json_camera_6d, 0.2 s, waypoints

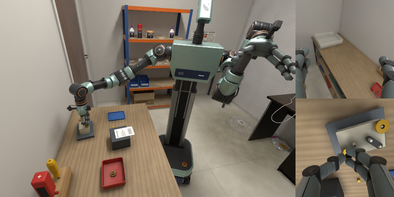R -391 156 905, -5 85 52, -16 -52 84, 0, tips 0 -7 144, 12 10 148, -12 8 148. L 334 -96 419, -43 69 -59, -90 -34 25, 126, tips 0 75 145, 12 -74 147, -12 -74 147. Base. Camera 724, 5 -85 -52
{"right": {"position": [-0.391, 0.156, 0.905], "rotation": [-0.985, 0.046, -0.165, -0.165, -0.520, 0.838], "gripper": 0.000, "thumb": [0.000, -0.007, 0.144], "index": [0.012, 0.010, 0.148], "middle": [-0.012, 0.008, 0.148]}, "left": {"position": [0.334, -0.096, 0.419], "rotation": [0.027, -0.638, -0.770, -0.904, -0.344, 0.253], "gripper": 0.126, "thumb": [0.000, 0.075, 0.145], "index": [0.012, -0.074, 0.147], "middle": [-0.012, -0.074, 0.147]}, "base": [0.000, 0.000, 0.000]}

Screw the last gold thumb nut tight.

{"right": {"position": [-0.390, 0.155, 0.905], "rotation": [-0.891, 0.199, -0.407, -0.451, -0.483, 0.751], "gripper": 0.000, "thumb": [0.000, -0.008, 0.144], "index": [0.012, 0.003, 0.143], "middle": [-0.012, 0.006, 0.144]}, "left": {"position": [0.334, -0.097, 0.419], "rotation": [0.028, -0.638, -0.770, -0.904, -0.345, 0.252], "gripper": 0.126, "thumb": [0.000, 0.075, 0.145], "index": [0.012, -0.074, 0.147], "middle": [-0.012, -0.074, 0.147]}, "base": [0.000, 0.000, 0.000]}
